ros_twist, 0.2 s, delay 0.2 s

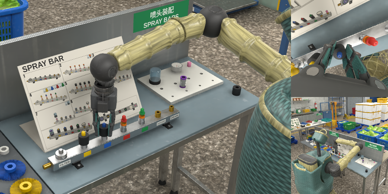R 630 206 87, 0 0 -100, -74 -67 0, 30. Base. Camera -344 1092 1050, 56 -63 -54, -72 -69 4

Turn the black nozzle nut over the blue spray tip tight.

twist: {linear: {x: 0.000, y: 0.000, z: 0.000}, angular: {x: 0.01, y: 0.00, z: -0.16}}
gripper: {position: 0.020}
cmd_vel: {linear: {x: 0.000, y: 0.000}, angular: {z: 0.00}}
